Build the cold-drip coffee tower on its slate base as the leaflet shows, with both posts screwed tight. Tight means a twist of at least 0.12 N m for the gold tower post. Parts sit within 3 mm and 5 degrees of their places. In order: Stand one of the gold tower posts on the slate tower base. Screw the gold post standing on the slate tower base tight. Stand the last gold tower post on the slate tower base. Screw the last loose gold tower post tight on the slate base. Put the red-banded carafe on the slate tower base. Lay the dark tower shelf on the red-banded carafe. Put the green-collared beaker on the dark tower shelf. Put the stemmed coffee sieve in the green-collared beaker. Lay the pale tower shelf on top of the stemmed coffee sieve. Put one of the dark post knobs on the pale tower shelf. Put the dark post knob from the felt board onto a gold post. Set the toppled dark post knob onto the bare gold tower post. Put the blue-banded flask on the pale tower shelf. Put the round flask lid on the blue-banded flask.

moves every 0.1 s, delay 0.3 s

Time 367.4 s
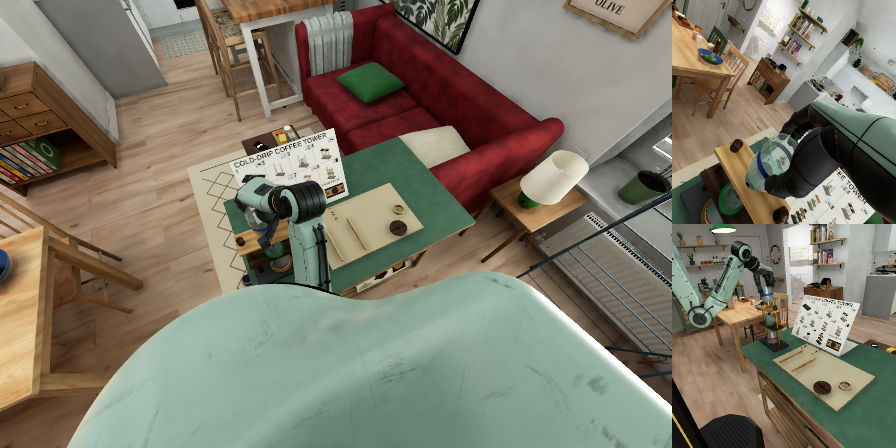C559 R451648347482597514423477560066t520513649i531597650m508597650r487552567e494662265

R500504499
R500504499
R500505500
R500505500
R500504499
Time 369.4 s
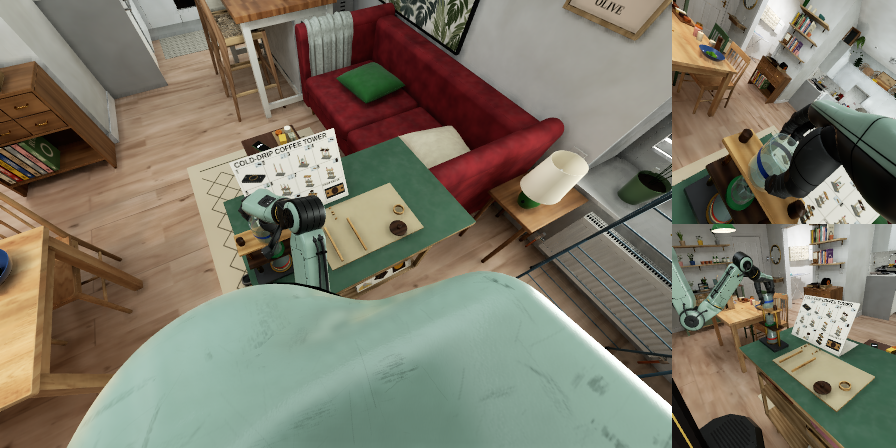C559 R450658346482597514423477560066t520513649i531597650m508598650r487552567e495663257

hold
R500500500t500512499i499494499m500495499
Rt500504500i500498500m500498500
Rt500499500i500501500m500501500
hold
Ri500501500m500501500
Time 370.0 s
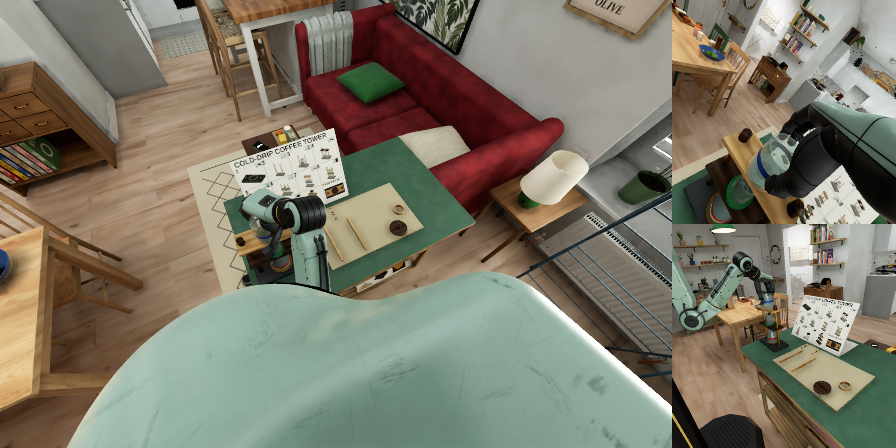C559 R450658346482597514423477560066t520512649i531597650m508598650r487552567e495663257

Rt500499500i500501500m500501500
Rt500497500i500503500m500503500
Rt500494500i500507500m500507500r500499504
Rt500494500i500508500m500508500r500498506
Rt500496500r500499506
Rt500499500r500499507
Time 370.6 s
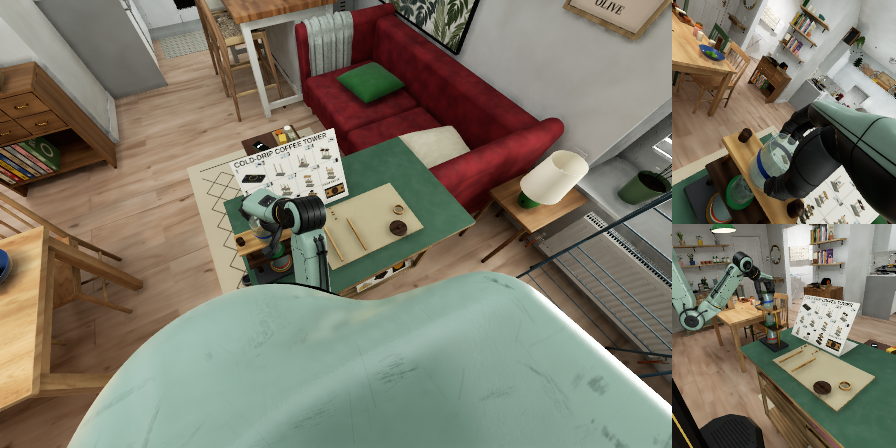C559 R450658346482597514423477560073t520509649i531601650m508601650r487552567e495663257

Rr500499506
R500499500r500499505
R500494500
R500488500
R500483500
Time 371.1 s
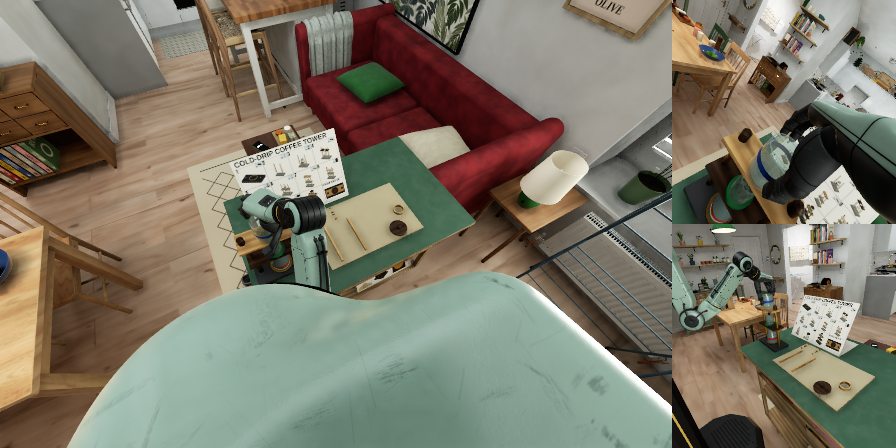C559 R450658346482597514423477560084t520504649i531608650m508608650r487549578e495663257

R500480500
R500480500499500499500
R500483500
R500490500
hold
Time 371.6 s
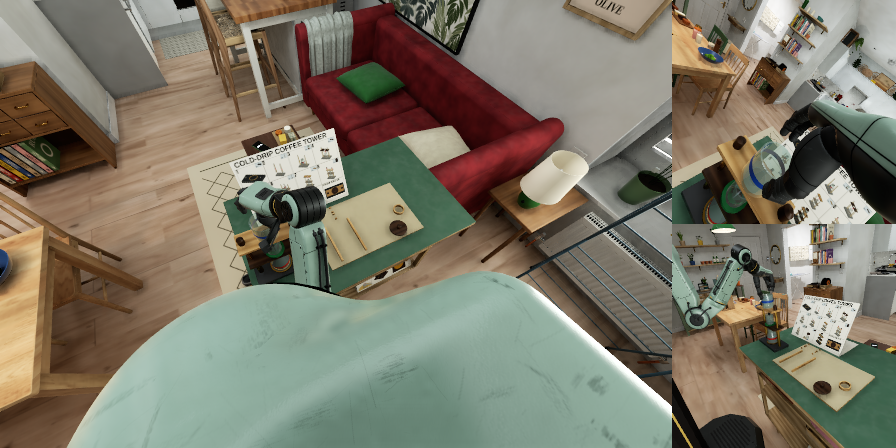C559 R451649346482597514423477560084t520504649i531608650m508608650r487549579e494662265

hold
hold
R510500504500501500500t500503500i500498500m500497500
R522501509500502500500t500506500i500495500m500493500
R532503513500503500500t500509500i500491500m500490500
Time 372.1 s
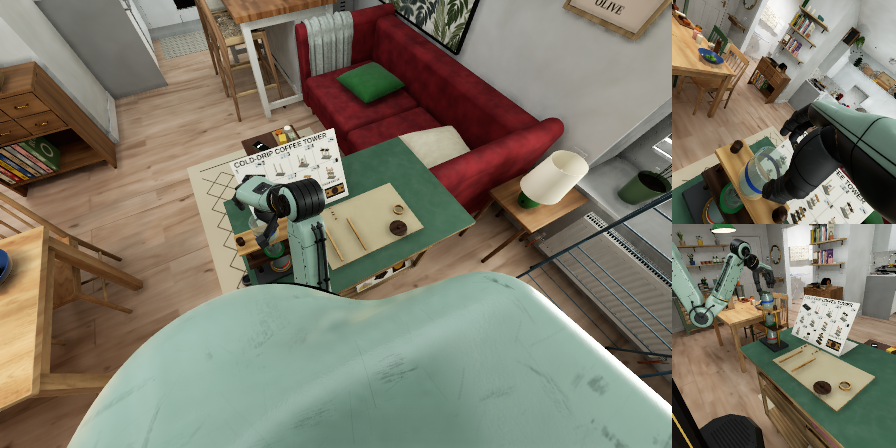C559 R451646346483598514423478560084t520504649i531608650m508608650r487549579e494662268

R539506515499504500500t500511500i500490500m500489500
R544509516499505499500t500510500i500489500m500489500
R545512517500506498500t500510500i500490500m500489500
R545516517500507498500t500509500i500489500m500489500
R545518516499507499500t500509500i500494500m500495500
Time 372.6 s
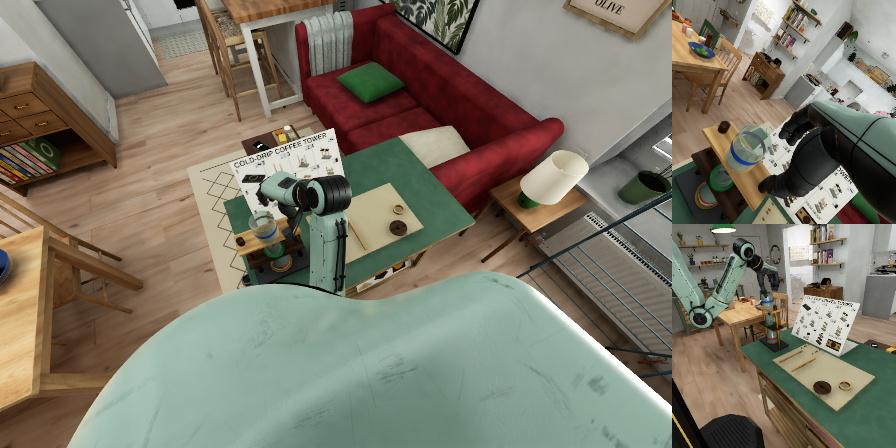C559 R469649353483598514427478565059t520517649i531596650m508594650r487549579e498661270

R544520516499506499500t500508500i500494500m500495500
R543522516499506498500t500501499i500497499m500498499
R543524515499507498500t500505499i499493499m500494499r500500498
R542525514500507498500t499502500i500498500m500499500r500500501
R541526513500506498500t500503500i500499500m500499500r500499500
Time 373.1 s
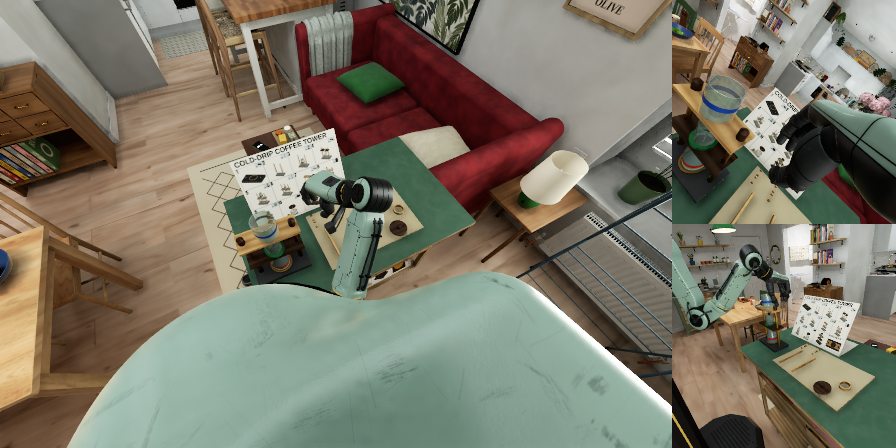C559 R494659363486598514435480574036t520529649i531584650m508583650r487549579e504661270

R541527513500506498500t500508498i500496499m500496499r500500498
R540528513500506499500t500500501i500501500m500501500r500500501
R540529513499506499500t500498501r500500501
R540529513499506498500
R539530512500506498500
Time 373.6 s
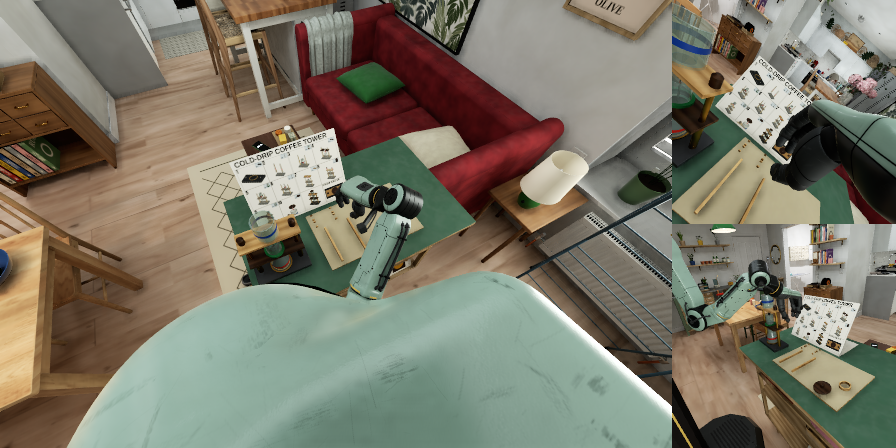C559 R518674370489598514444482581025t520535648i531579649m508579649r487549578e509660271

R539530512500506498500
R539530512500505498500
R539531512500505499500
R538532512499505499500
R538532512499505498500
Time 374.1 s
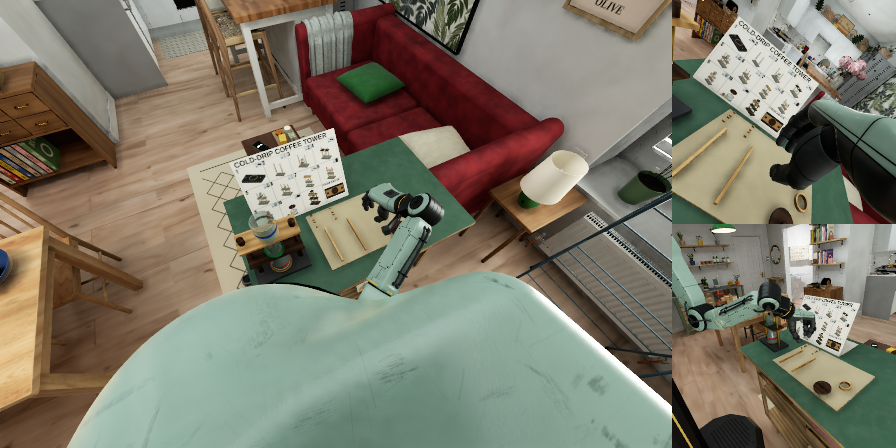C559 R540691377491599514453484587032t520531649i531582650m508582650r487548579e516657276

R537530512500505498500
R533527510500504499500
R528524509500503499500
R522519507
R514512505500502498500
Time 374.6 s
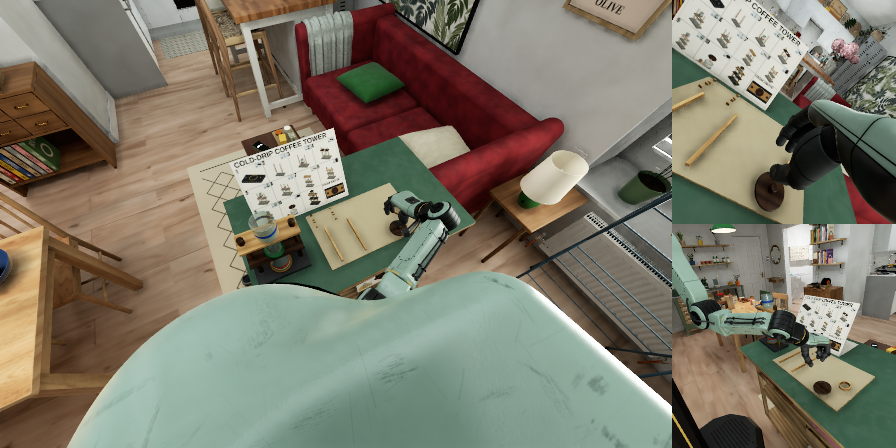C559 R561708383492599513460485591032t520531649i531582650m508582650r487548579e527651284

R506506503
hold
hold
hold
R500508500
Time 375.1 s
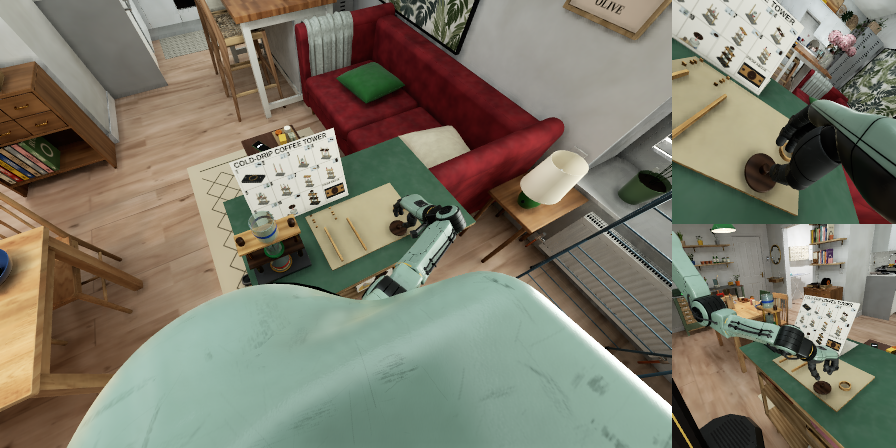C559 R568715385494599513463486592032t520531649i531582650m508582650r487548579e532648288

R500516500
R500518500
R500516500
R500514500
R500512499
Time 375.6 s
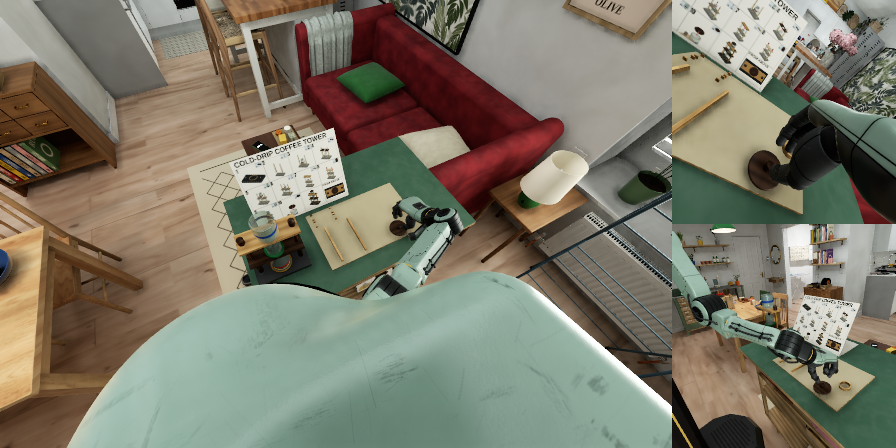C559 R568720385494599513463486592032t520531649i531582650m508582650r487548579e533647289

R499511499
R500509500
R500505500
hold
hold
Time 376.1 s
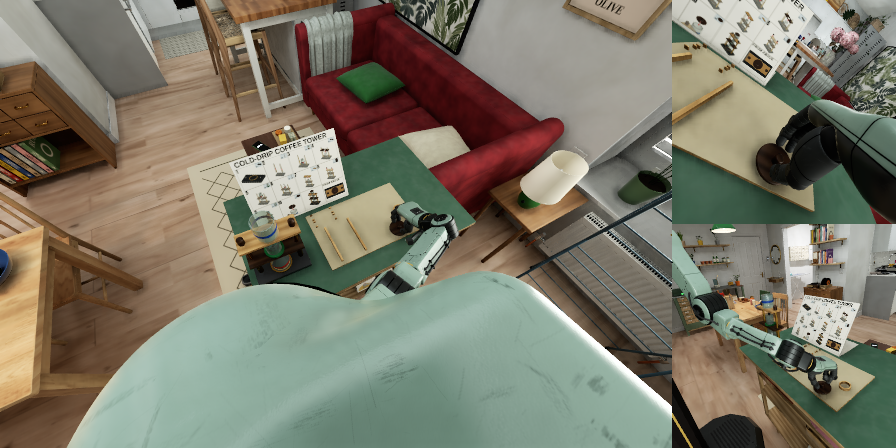C559 R568727385494599513463486592032t520531649i531582650m508582650r487548579e534645291

Rt499504500i500497500m500497500
Rt500506500i500495500m500496500
Rm500496500
Rt500505500i500495500m500496500
R500500500501500500500t500504500i500495500m500496500
Rt500504500i500495500m500496500
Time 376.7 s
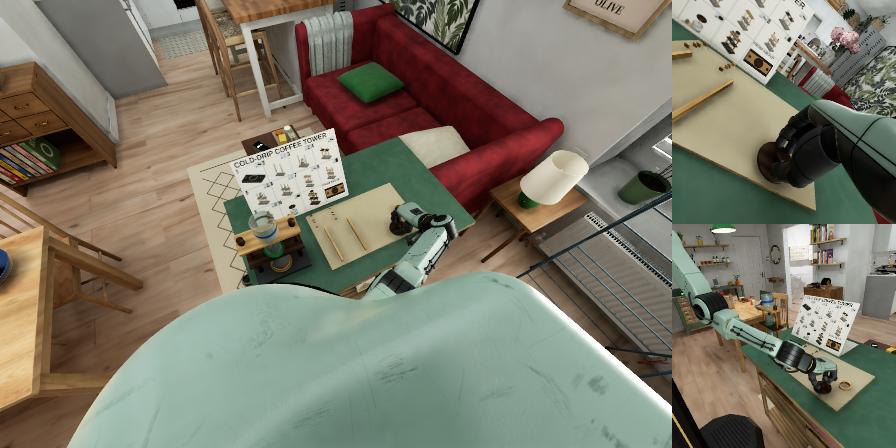C559 R568727385495599513463486592023t520536649i531578650m508578650r487548579e534645291

Rt500505500i500495500m500496500
Rt500505500i500495500m500496500
Rt500505500i500495500m500496500
Rt499500500m500499500
Rt500505498i499498499m500499499
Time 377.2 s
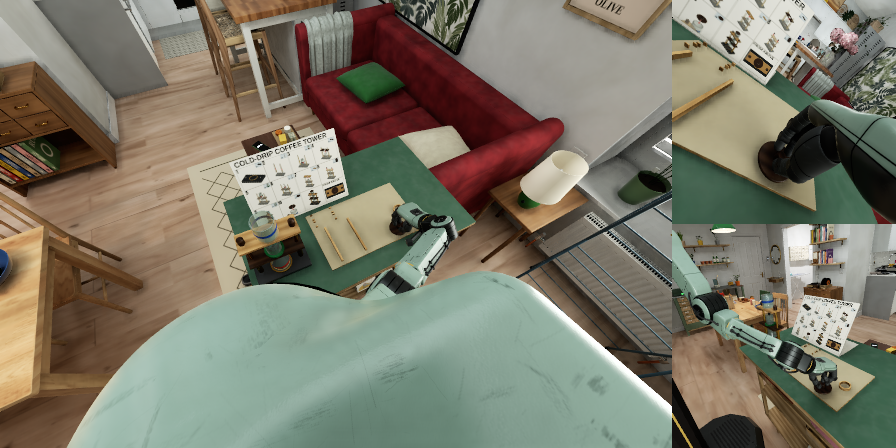C559 R568727385495599513463486592010t520542649i531570650m508573650r487548579e534645291

Rt500509496i499497498m500497498r500500497
Rt501513496i499496498m500495498r500500496
Ri499495498
Rt501510497r500500497
Rr500500497
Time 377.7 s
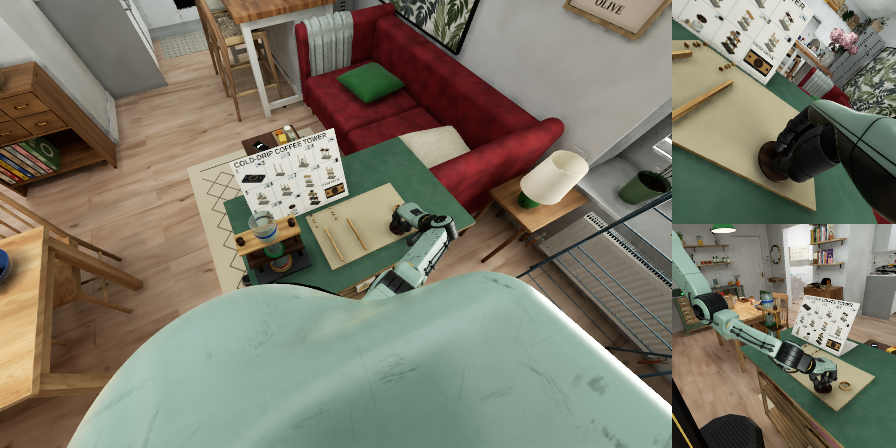C559 R568727385495599513463486592007t520544648i531569650m508572649r487548577e534645291

Rr500500497
Rr500501497
Rr500501497
R500495500
R499486500r500501497
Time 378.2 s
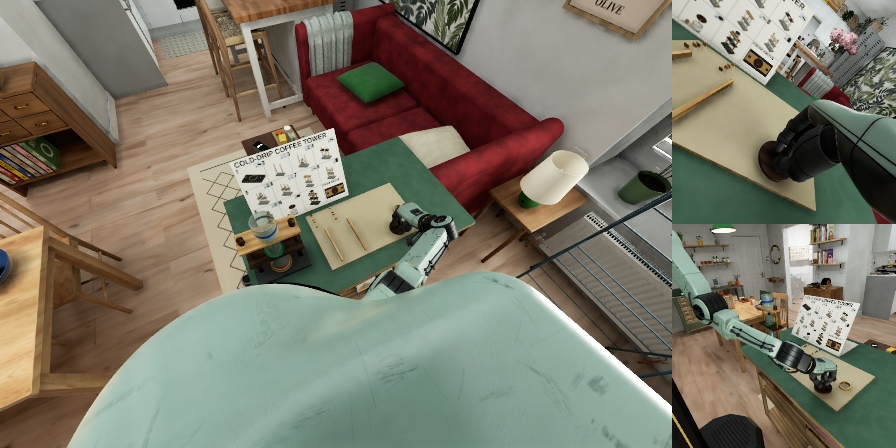C559 R568727385495599513463486592007t520544648i531569650m508572650r487549572e534645291

R498475499
R495467498
R491461497500499500500r499502499
R484459495500498500500
R478458494499497500500
